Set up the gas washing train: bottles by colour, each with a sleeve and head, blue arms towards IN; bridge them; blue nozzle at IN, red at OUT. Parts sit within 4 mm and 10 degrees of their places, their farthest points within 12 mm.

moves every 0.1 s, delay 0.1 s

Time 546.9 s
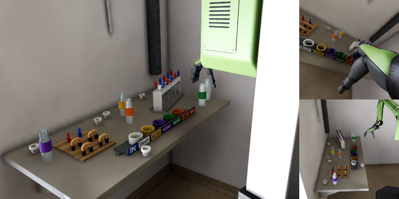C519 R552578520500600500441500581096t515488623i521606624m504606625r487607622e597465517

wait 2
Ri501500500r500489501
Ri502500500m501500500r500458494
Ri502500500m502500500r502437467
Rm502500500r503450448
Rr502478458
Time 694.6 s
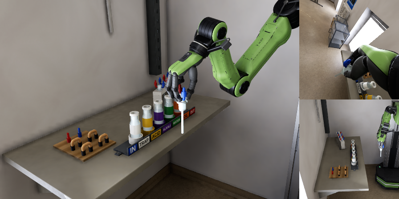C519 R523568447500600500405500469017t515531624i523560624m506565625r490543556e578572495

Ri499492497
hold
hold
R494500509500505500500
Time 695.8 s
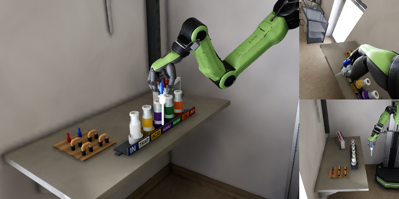C519 R507569469500600500401500511017t515531624i524560625m506565625r490543556e570568509

R477500537500518500500
R476501538500518500500
R475501539500518500500
R473501542500518500500
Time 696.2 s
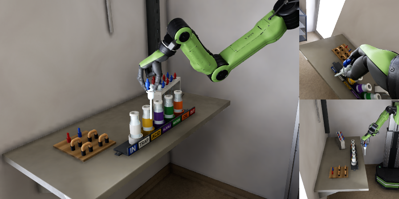C519 R495570486500600500408500540017t515531624i524560625m506565625r490543556e564561519

R472501543500517500500t501518494i499494498m500489495
R474501542500515501500t502520493i499493498m499488495
R476500539500513501500t502523492i498492497m499486494
R482500530500509500500
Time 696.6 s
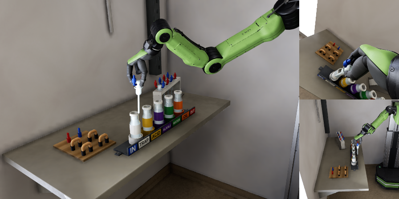C519 R484570501500600500418500558017t515531624i524560625m506565625r490543556e561556523

R487500521500505500500
R494500511t502522492
R499499504500501501500t501515495i500495499m500490496
hold
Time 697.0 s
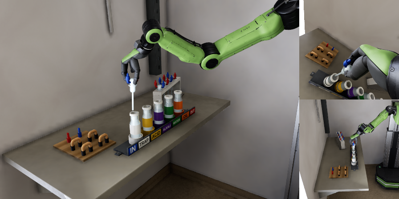C519 R479570509500600500423500563016t515531624i523560624m505565625r490543556e558552525

hold
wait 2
R501500499
hold
R501500499
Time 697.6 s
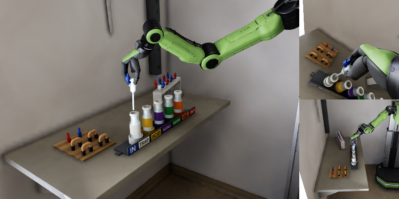C519 R479570509500600500423500564017t515531624i524560625m505565625r490543556e559552526

hold
hold
R499511498502494497500
R498522497504490495500
R498529496504490496500
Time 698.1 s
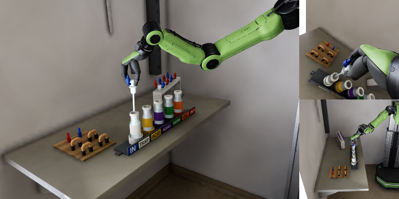C519 R479573508502600502420501560017t515531624i524560625m505565625r490543556e559552525

R498531498503493498500
R499532499
R500530500500498500500
R501526499
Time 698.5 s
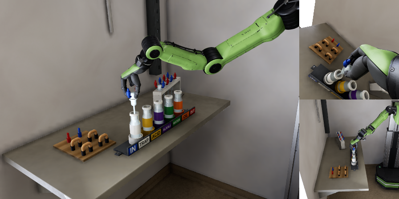C519 R479588508505600506415501552017t515531624i524560625m505565625r490543556e562558525

R500521499500499500500
R500515500500499500500
R500511500
R501510500
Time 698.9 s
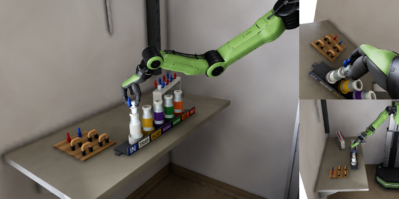C519 R479595508505600506414501551017t515531624i524560625m505565625r490543556e563560525

R501512500500499500500t500517495i498494498m500489496
R501515500t501520493i498492497m500488495
R500516499500499499500t501523492i498491497m500486495
R500517500500499499500t502525490i498490496m500486494
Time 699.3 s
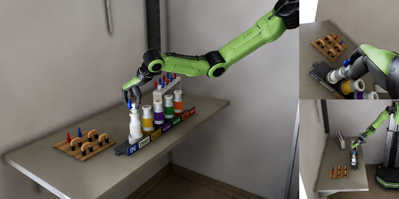C519 R479598508504600506413500550016t515531624i523560625m505565624r490543556e564561525

R500516500
R501512500500499499500
Rt502524491
hold
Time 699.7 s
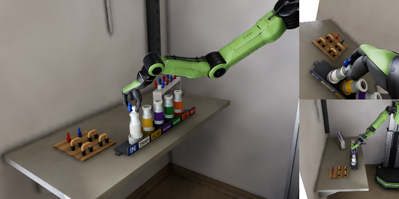C519 R479600508504600506413500549016t515532623i523560624m505565624r490543556e565562525

hold
R500504500t501513496i500495498m500492497
R500501500500501499500t500501500i500500501m500499500
R500501500t500499500i500501500m500501500
R501501500t500498500i499503500m500503500
Rt500497500i500504500m500504500
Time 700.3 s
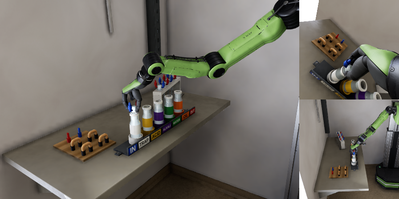C519 R479600508505600506413501550019t515530624i523561625m505566624r490543556e565562525

Rt500495500i500507500m500505500r500499502
Rt500495500i501509500r500499505
Ri501506501m501501501r500499505
R500493500499502501500i500502501m501499501r500499506
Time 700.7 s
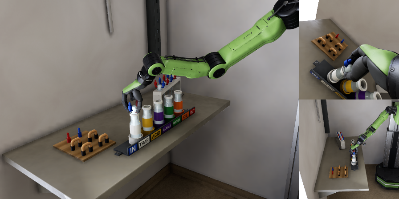C519 R479601508505600506413501550031t514524624i523569625m505572624r490542559e565562525

R500482500499504501500r500499505
R500471500497508503500r500499504
R501464500496511504500
R501464501496510504500t501491501i500509500m500508500r500500501
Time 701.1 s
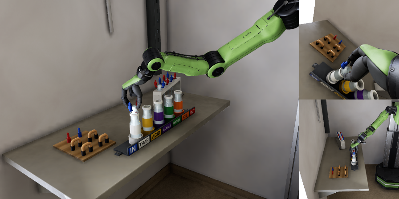C519 R479594507503600504416501555031t514524624i523570626m506570625r490541565e564560525

R501470501498506502500t501490501i501511500m500510500r500500501
R501481500
R500492500t500496500
hold
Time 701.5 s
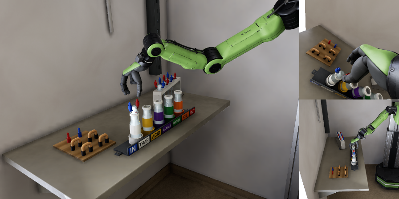C519 R479582507500600500422500563051t515514625i524580626m506580625r490540566e561556526

hold
hold
B500500497
B500500486
B500500470
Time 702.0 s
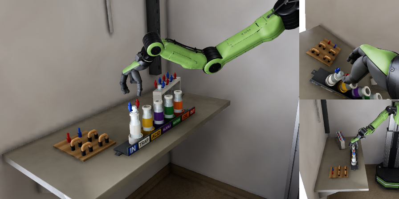C519 R479582508500600500422500563052t515513625i524581626m506580625r490540566e561556526

R500500502 B500500454
B500500441
R500500502 B500500433
B500500427
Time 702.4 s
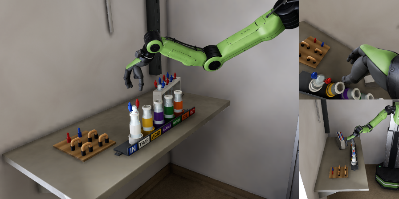C519 R482582537500600500432500573052t515513625i524581626m506580625r490540566e567556545

R501499500 B500500427
B500500429
B500500435
B500500445
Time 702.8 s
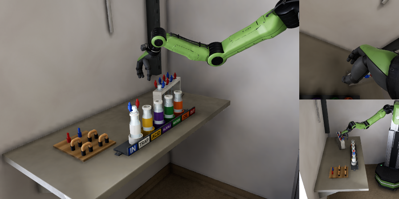C519 R492582572500600500447500585052t515513625i524581626m506580625r490540566e576556562

R500500499 B500500458
B500500473
R500500498 B500500488
R499500498
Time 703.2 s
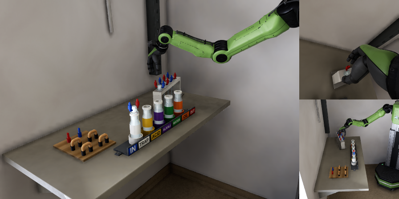C519 R504582596500600500459500591052t515513625i524581626m506580625r490540566e585556575

R500500498
hold
hold
hold
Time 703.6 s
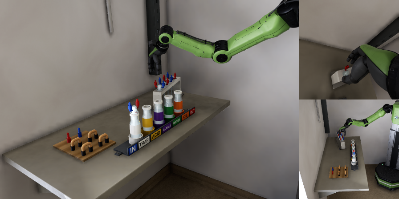C519 R504582595500600500459500591052t515513625i524581626m506580625r490540566e585556575

hold
hold
R506502509500506500500
R511504520500512500500
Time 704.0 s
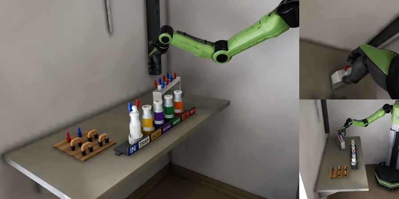C519 R504582596500600500459500591052t515513625i524581626m506580625r490540566e585556575

R515505528500516500500
R517506531500518500500
R519506532500519500500
R519506531500519500500
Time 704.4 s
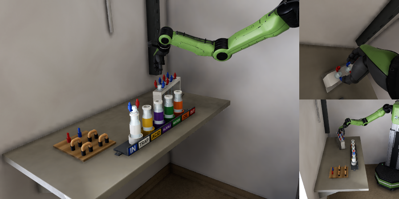C519 R511584609500600500486500599052t515513625i524581626m506580625r490540566e587554580

R519506532500519500500
R519506534500519500500
R521507537500519500500
R522507539500519500500
